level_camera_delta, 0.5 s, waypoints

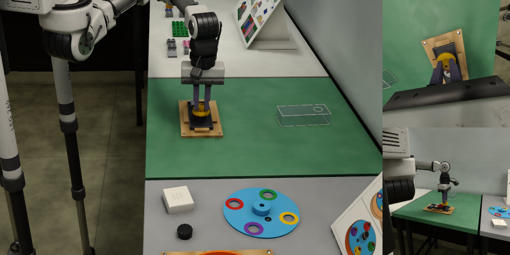R 42 665 1221, 0 100 1, -100 0 -1, 16. Base. Camera 735, 1 52 86, 100 -2 0

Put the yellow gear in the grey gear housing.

R500516500500500500484
